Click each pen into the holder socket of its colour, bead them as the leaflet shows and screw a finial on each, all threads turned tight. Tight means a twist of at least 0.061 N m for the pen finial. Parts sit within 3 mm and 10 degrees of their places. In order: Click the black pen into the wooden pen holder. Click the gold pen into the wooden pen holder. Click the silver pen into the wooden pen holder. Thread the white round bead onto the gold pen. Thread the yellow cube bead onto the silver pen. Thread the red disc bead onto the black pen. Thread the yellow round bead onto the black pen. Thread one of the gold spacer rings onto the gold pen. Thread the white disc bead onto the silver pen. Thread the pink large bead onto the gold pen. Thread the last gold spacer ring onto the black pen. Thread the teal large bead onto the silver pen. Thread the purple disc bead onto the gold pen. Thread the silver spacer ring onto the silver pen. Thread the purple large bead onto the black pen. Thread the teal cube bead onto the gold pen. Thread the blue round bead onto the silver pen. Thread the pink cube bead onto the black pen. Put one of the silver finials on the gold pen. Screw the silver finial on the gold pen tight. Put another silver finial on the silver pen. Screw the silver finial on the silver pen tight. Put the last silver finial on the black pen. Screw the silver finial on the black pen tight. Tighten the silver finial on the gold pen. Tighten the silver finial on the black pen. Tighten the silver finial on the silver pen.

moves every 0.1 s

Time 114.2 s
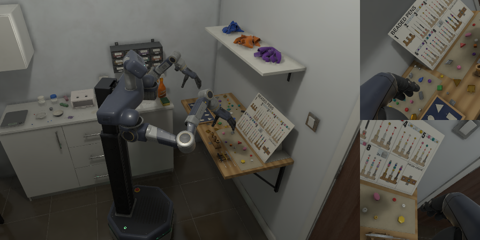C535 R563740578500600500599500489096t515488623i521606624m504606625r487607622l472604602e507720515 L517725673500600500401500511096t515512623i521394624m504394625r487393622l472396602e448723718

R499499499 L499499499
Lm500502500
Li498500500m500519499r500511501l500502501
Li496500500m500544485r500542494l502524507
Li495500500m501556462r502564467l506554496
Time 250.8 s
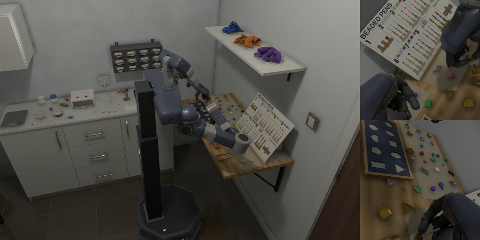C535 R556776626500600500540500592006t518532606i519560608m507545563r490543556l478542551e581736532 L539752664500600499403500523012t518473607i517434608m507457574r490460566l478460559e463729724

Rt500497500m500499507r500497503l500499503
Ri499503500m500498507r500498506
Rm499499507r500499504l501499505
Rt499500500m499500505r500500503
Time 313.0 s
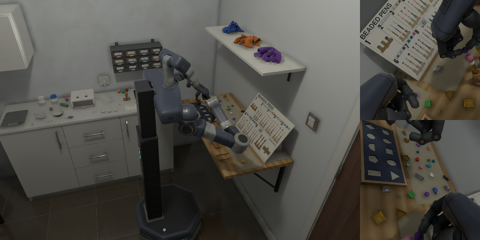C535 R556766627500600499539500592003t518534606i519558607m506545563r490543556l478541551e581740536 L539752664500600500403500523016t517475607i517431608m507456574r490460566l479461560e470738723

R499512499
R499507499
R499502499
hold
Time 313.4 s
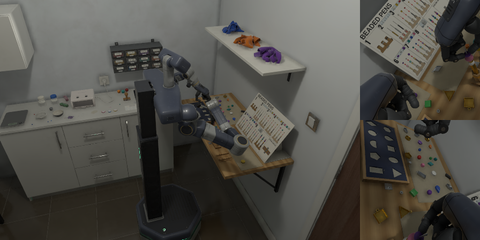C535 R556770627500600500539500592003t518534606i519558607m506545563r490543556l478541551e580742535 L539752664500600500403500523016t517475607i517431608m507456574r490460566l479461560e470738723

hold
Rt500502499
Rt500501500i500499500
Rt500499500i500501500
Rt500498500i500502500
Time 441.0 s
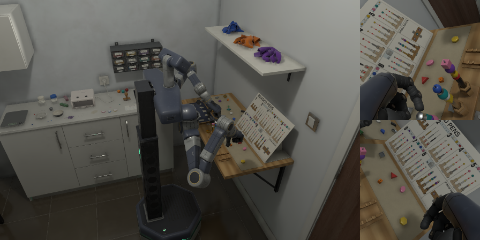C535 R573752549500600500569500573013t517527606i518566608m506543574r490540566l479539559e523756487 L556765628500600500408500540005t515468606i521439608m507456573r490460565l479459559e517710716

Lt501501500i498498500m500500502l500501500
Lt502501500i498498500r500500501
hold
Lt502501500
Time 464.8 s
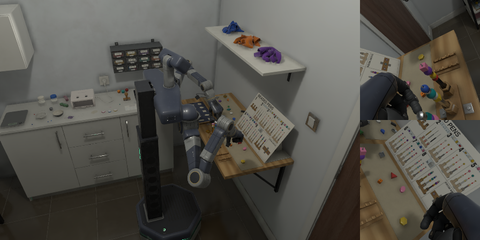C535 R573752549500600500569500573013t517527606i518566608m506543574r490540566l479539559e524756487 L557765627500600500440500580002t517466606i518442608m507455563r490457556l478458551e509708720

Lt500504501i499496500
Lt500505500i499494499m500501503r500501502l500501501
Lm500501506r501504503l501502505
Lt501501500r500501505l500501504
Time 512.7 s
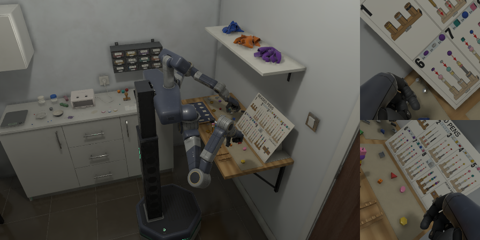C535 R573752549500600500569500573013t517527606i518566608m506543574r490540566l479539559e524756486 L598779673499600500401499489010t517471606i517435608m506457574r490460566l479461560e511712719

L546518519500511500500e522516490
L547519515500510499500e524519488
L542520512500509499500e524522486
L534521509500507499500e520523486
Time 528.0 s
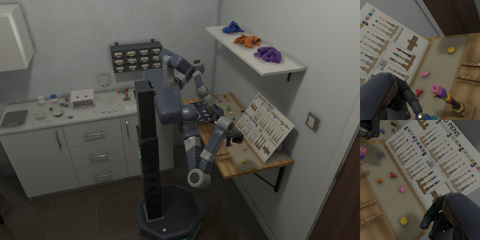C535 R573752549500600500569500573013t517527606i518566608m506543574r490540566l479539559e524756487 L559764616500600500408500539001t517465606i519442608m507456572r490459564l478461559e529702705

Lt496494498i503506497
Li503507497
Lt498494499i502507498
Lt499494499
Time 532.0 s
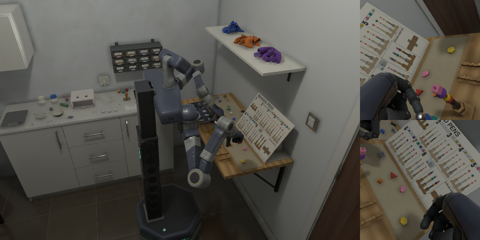C535 R573752549500600500569500573013t517527606i518566608m506543574r490540566l479539559e524756487 L559764616500600500408500539000t515464606i520442608m507456573r490459565l478461559e529702705

Lt497494499
Li501506497
Lt499494498i500507497
Lt497500499i502501499
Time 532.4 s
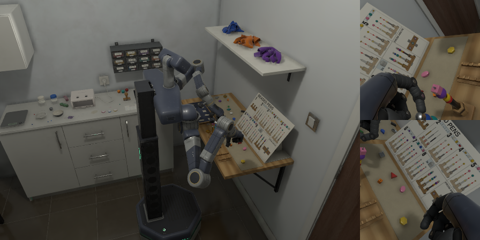C535 R573752549500600500569500573013t517527606i518566608m506543574r490540566l479539559e524756487 L559764616500600500408500539000t511463606i525444608m507456573r490459565l478461559e529702705

Lt496502500i504498500
Lt497503500i503497500
Lt501503500i499496500
Lt507503500i494496500
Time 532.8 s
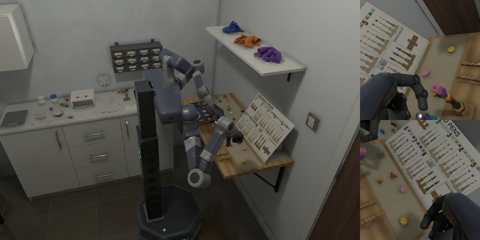C535 R573752549500600500569500573013t517527606i518566608m506543574r490540566l479539559e524756487 L559764616500600500408500539001t508465606i528442608m507456573r490459565l478461559e529702705

Lt510503500i490496500
Lt509502500i492498500
Lt505499499i496501499
Lt502496499i500505499
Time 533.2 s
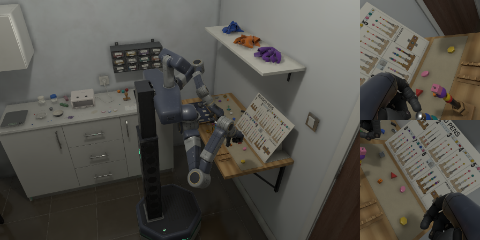C535 R573752549500600500569500573013t517527606i518566608m506543574r490540566l479539559e524756487 L559764616500600500408500539005t518467605i518438608m507456573r490459565l478461559e529702705

Lt500494499i501508499
Lt499495499i501507498
hold
Lt498496499i501505498
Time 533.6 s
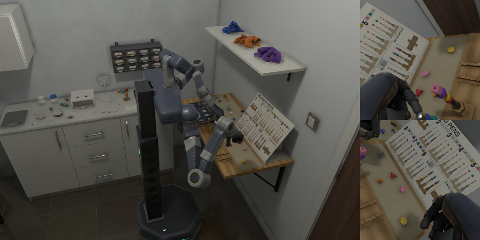C535 R573752549500600500569500573013t517527606i518566608m506543574r490540566l479539559e524756487 L559764616500600500408500539001t518465606i519442608m507456573r490459565l478461559e529702705

Li502505498
Lt497495498i503506498
Lt497495498
Lt497494498i502506497
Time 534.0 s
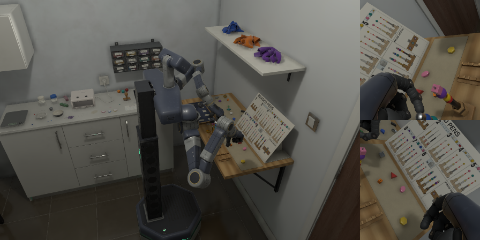C535 R573752549500600500569500573013t517527606i518566608m506543574r490540566l479539559e524756487 L559764616500600500408500539000t514464606i522443609m507456573r490459565l478461559e529702705

Lt498494498i501507497
Li501506497
Lt497499500i502502499
Lt496502500i503499500
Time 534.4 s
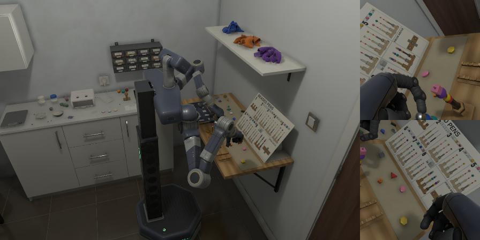C535 R573752549500600500569500573013t517527606i518566608m506543574r490540566l479539559e524756487 L559764616500600500408500539000t510463605i526445608m507456573r490459565l478461559e529702705

Lt496502500i504497500
Lt499503500i501496500
Lt504503500i496495500
Lt509503500i491496500
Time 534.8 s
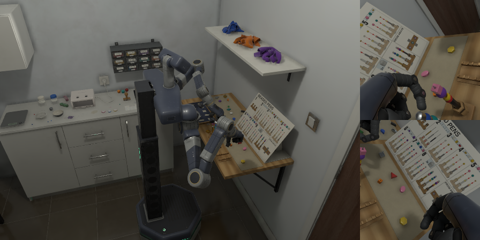C535 R573752549500600500569500573013t517527606i518566608m506543574r490540566l479539559e524756487 L559764616500600500408500539004t510466605i525439608m507456573r490459565l478461559e529702705

Lt510502500i491497500
Lt507500500i494500500
Lt503498499i498504499
Lt501495499i501508499
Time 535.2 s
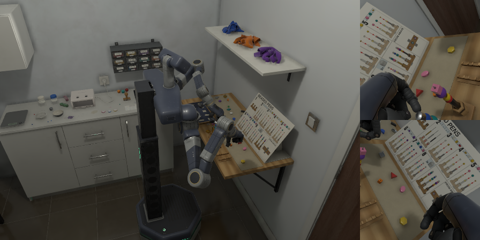C535 R573752549500600500569500573013t517527606i518566608m506543574r490540566l479539559e524756487 L559764616500600500408500539003t518466605i518440608m507456573r490459565l478461559e529702705

Lt500494499i501508498
Lt499495499
Li501505498
Lt498496498i502505498
Lt497495498i503505498
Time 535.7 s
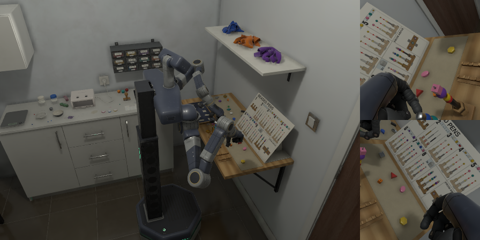C535 R573752549500600500569500573013t517527606i518566608m506543574r490540566l479539559e524756487 L559764616500600500408500539001t517465606i519442608m507456573r490459565l478461559e529702705

Lt497495498i503506497
Lt497494498
Li502506498
Lt498494499i501506498
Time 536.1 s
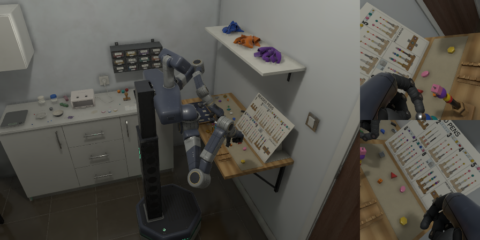C535 R573752549500600500569500573013t517527606i518566608m506543574r490540566l479539559e524756487 L559764616500600500408500539000t513464605i523443608m507456573r490459565l478461559e529702705

hold
Lt496500500i502500499
Lt496502500i504498500
Lt498503500i503497500
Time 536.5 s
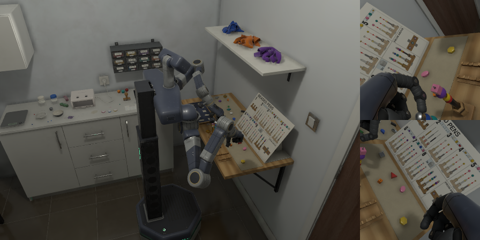C535 R573752549500600500569500573013t517527606i518566608m506543574r490540566l479539559e524756487 L559764616500600500408500539000t509463606i527444608m507456573r490459565l478461559e529702705

Lt502504500i498496500
Lt507503500i493495500
Lt510503500i491496500
Lt508501500i493499500
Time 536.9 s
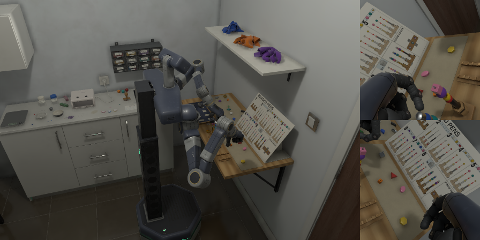C535 R573752549500600500569500573013t517527606i518566608m506543574r490540566l479539559e524756487 L559764616500600500408500539005t514467606i522438608m507456573r490459565l478461559e529702705

Lt505499499i497503499
Lt502496499i500506499
Lt501494498i501508498
Lt499495499
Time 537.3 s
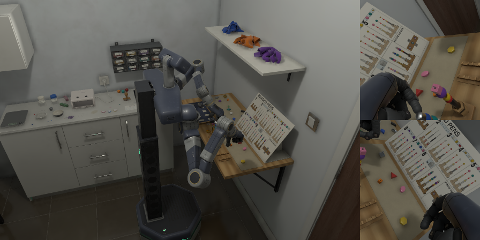C535 R573752549500600500569500573013t517527606i518566608m506543574r490540566l479539559e524756487 L559764616500600500408500539001t519465605i519442608m507456573r490459565l478461559e529702705

Lt498496499
Li501505498
Lt497495498i502505498
Lt497495498i503505498
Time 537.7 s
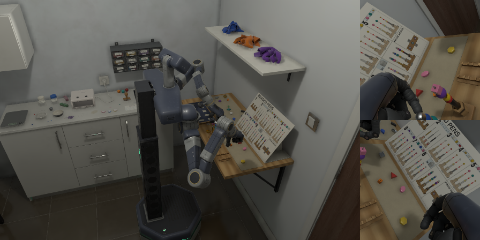C535 R573752549500600500569500573013t517527606i518566608m506543574r490540566l479539559e524756487 L559764616500600500408500539001t517465606i519442608m507456573r490459565l478461559e529702705

Lt497494498i503506498
Lt497494499i502506498
Li502507498
Lt499494498
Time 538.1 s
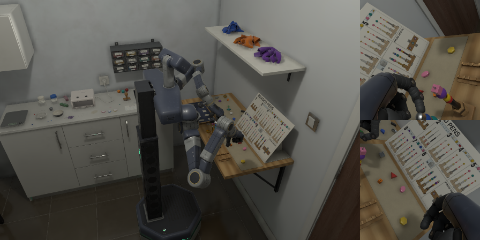C535 R573752549500600500569500573013t517527606i518566608m506543574r490540566l479539559e524756487 L559764616500600500408500539000t512464606i524443609m507456573r490459565l478461559e529702705

Lt497499499i502501499
Lt496502499i503498499
Li502497500
Lt500503500i500496500
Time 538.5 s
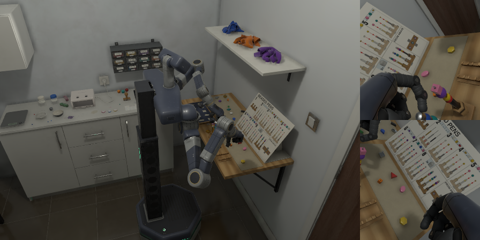C535 R573752549500600500569500573013t517527606i518566608m506543574r490540566l479539559e524756487 L559764616500600500408500539000t508464605i528443608m507456573r490459565l478461559e529702705

Lt505503500i495495500
Lt510503500i492496500
Lt510502500i492497500
Lt507500500i495501500
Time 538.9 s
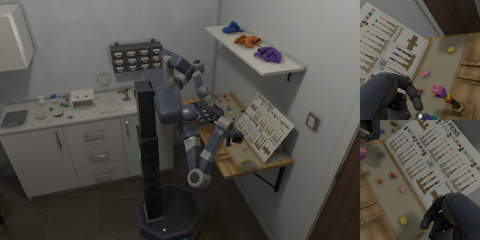C535 R573752549500600500569500573013t517527606i518566608m506543574r490540566l479539559e524756487 L559764616500600500408500539005t516467605i520438608m507456573r490459565l478461559e529702705

Lt502497500i498505499
Lt500494499i500508498
Lt499494499i501507498
Lt499496499
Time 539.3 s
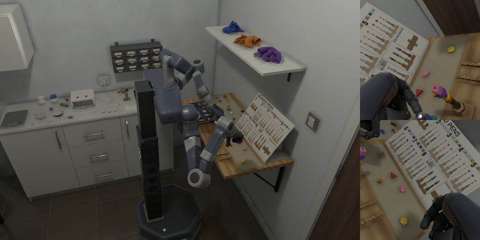C535 R573752549500600500569500573013t517527606i518566608m506543574r490540566l479539559e524756487 L559764616500600500408500539001t518465606i518442608m507456573r490459565l478461559e529702705

Lt498496498i501505498
Lt498496498i502505498
Lt497495498i503506498
Lt497495498i503506498
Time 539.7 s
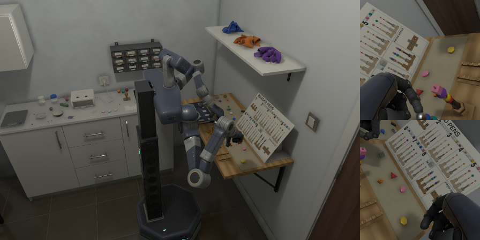C535 R573752549500600500569500573013t517527606i518566608m506543574r490540566l479539559e524756487 L559764616500600500408500539000t515465606i521442608m507456573r490459565l478461559e529702705

Lt497494498i503506498
Lt498494499i502506498
Lt499494499i501506498
Lt497499500i501502500
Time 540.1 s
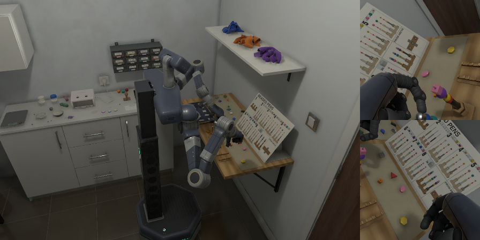C535 R573752549500600500569500573013t517527606i518566608m506543574r490540566l479539559e524756487 L559764616500600500408500539000t511463606i526445608m507456573r490459565l478461559e529702705

Lt496501500i502499500
Lt496503500i503497500
Lt499503500i502496500
Lt503503500i497495500
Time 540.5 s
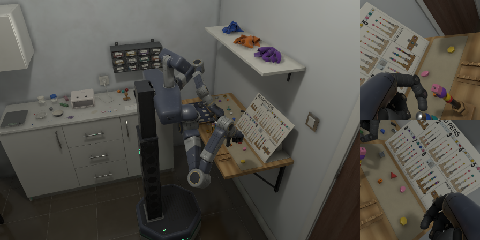C535 R573752549500600500569500573013t517527606i518566608m506543574r490540566l479539559e524756487 L559764616500600500408500539002t508465606i528441608m507456573r490459565l478461559e529702705

Lt508503500i492496500
Lt510503500i490497500
Lt508501499i494500499
Lt504498499i497503499
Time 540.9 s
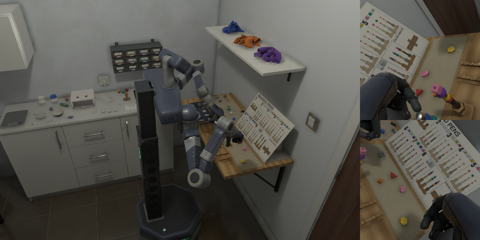C535 R573752549500600500569500573013t517527606i518566608m506543574r490540566l479539559e524756487 L559764616500600500408500539006t518468605i518438608m507456573r490459565l478461559e529702705

Lt501495499i500507498
Lt500494499i501508498
Lt499495499
hold
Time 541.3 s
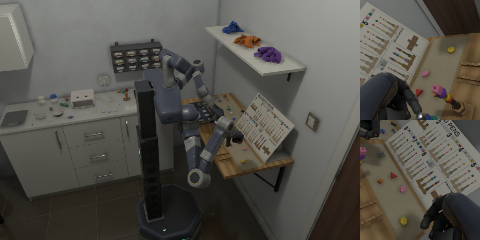C535 R573752549500600500569500573013t517527606i518566608m506543574r490540566l479539559e524756487 L559764616500600500408500539001t518465605i518442608m507456573r490459565l478461559e529702705

Lt498496498i502505498
Lt497495498
Lt497495498i503506498
Lt497494499i503506498
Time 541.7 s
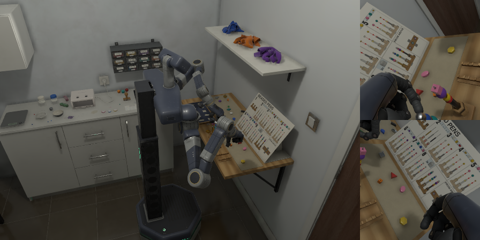C535 R573752549500600500569500573013t517527606i518566608m506543574r490540566l479539559e524756487 L559764616500600500408500539000t515464605i521443608m507456573r490459565l478461559e529702705

Lt497494499
Li501506498
Lt499494498
Lt497500500i502501500
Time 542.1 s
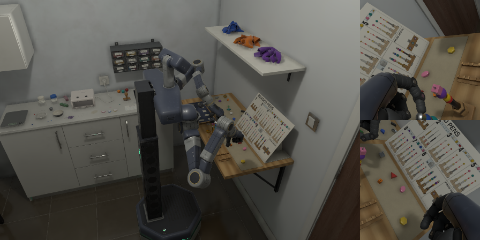C535 R573752549500600500569500573013t517527606i518566608m506543574r490540566l479539559e524756487 L559764616500600500408500539000t511463606i525444608m507456573r490459565l478461559e529702705

Lt496502500i504498500
hold
Lt501503500i500496500
Lt506503499i494495499
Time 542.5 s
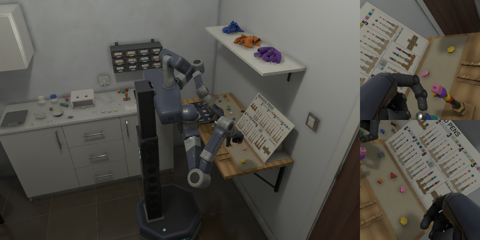C535 R573752549500600500569500573013t517527606i518566608m506543574r490540566l479539559e524756487 L559764616500600500408500539002t509465606i527441608m507456573r490459565l478461559e529702705

Lt510503499i491496499
Lt509502500i492498500
Lt506500500i496502500
Lt502497499i499506499
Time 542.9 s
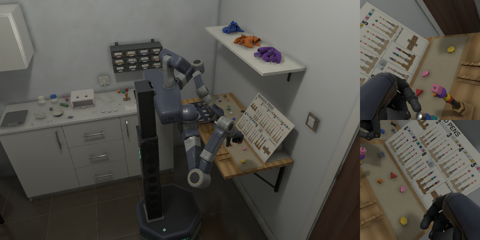C535 R573752549500600500569500573013t517527606i518566608m506543574r490540566l479539559e524756487 L559764616500600500408500539005t519467605i518439608m507456573r490459565l478461559e529702705

Lt501494499i501508499
Lt499494499i501507498
hold
Lt498496499
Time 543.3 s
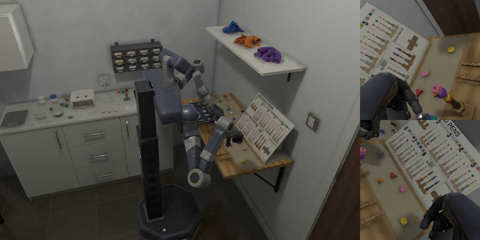C535 R573752549500600500569500573013t517527606i518566608m506543574r490540566l479539559e524756487 L559764616500600500408500539001t518465606i518442608m507456573r490459565l478461559e529702705

Lt497496498i502505498
Lt497495498i503505498
Lt496495498i503506498
Lt497494499i502506498
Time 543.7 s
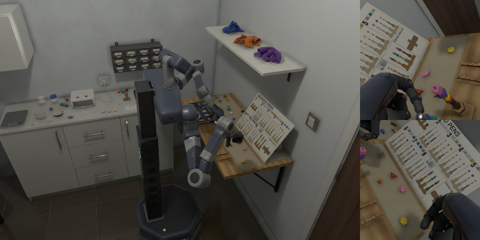C535 R573752549500600500569500573013t517527606i518566608m506543574r490540566l479539559e524756487 L559764616500600500408500539000t514464606i522443608m507456573r490459565l478461559e529702705

Lt498494498i502506497
Li501507497
Lt497499500i502502500
Lt496501500i503499500
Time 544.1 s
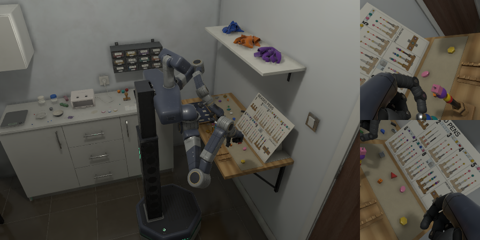C535 R573752549500600500569500573013t517527606i518566608m506543574r490540566l479539559e524756487 L559764616500600500408500539000t510463606i526445608m507456573r490459565l478461559e529702705

Lt496502500i503497500
Lt499503500i501496500
Lt504503500i496495500
Lt509503500i492496500
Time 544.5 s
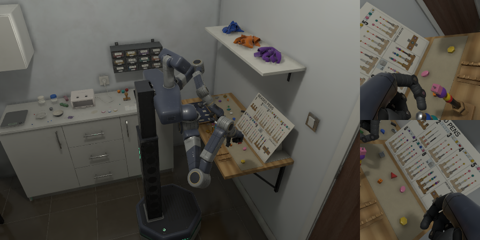C535 R573752549500600500569500573013t517527606i518566608m506543574r490540566l479539559e524756487 L559764616500600500408500539003t510466606i525439608m507456573r490459565l478461559e529702705

Lt510502500i491497500
Li494500499
Lt504498499i498504499
Lt501495498i500507498
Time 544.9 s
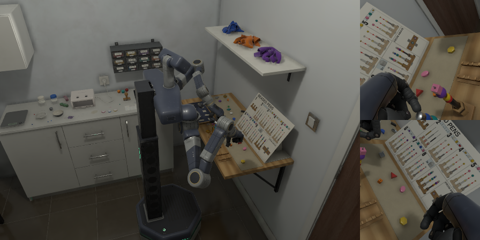C535 R573752549500600500569500573013t517527606i518566608m506543574r490540566l479539559e524756487 L559764616500600500408500539004t519467605i518440608m507456573r490459565l478461559e529702705

Lt500494498i501508498
Lt499495499
Lt498496499
Lt498496499i502505499
Lt497495498i503505498
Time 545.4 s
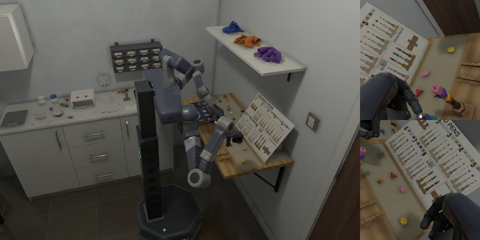C535 R573752549500600500569500573013t517527606i518566608m506543574r490540566l479539559e524756487 L559764616500600500408500539001t517465606i519442608m507456573r490459565l478461559e529702705

Lt497495498i503506498
Lt497494498i503506497
Lt498494498
Lt498494498i501507497
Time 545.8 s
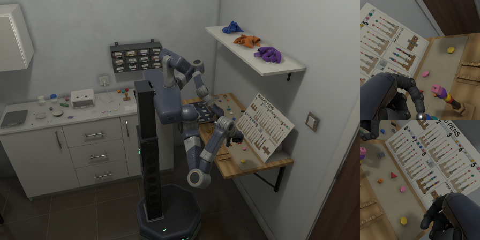C535 R573752549500600500569500573013t517527606i518566608m506543574r490540566l479539559e524756487 L559764616500600500408500539000t513463606i524443608m507456573r490459565l478461559e529702705

hold
Lt496501500i502500500
Lt496502500i503497500
Lt497503500i502496500
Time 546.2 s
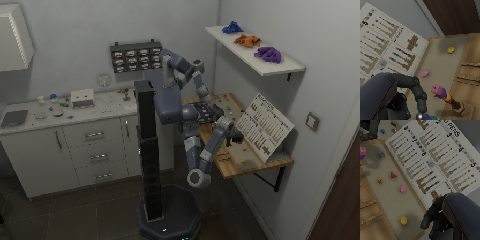C535 R573752549500600500569500573013t517527606i518566608m506543574r490540566l479539559e524756487 L559764616500600500408500539000t509463605i527444608m507456573r490459565l478461559e529702705

Lt502503500i498495500
Lt507503500i493495500
Lt511503500i491496500
Li493499500
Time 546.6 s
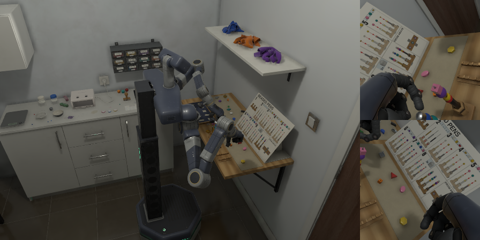C535 R573752549500600500569500573013t517527606i518566608m506543574r490540566l479539559e524756487 L559764616500600500408500539005t514467605i522438608m507456573r490459565l478461559e529702705

Lt505499500i497503500
Lt501496499i499507499
Lt500493499i501508499
Lt499495499i501506498
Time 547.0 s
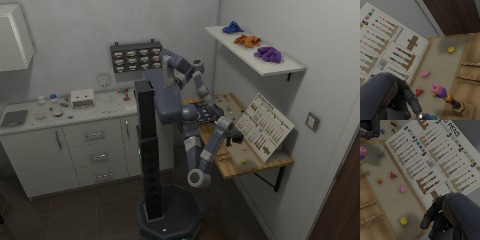C535 R573752549500600500569500573013t517527606i518566608m506543574r490540566l479539559e524756487 L559764616500600500408500539001t519465605i518442608m507456573r490459565l478461559e529702705

Lt499496499i501505498
Lt498496499
Lt497496498i502505497
Lt497495498i503506498
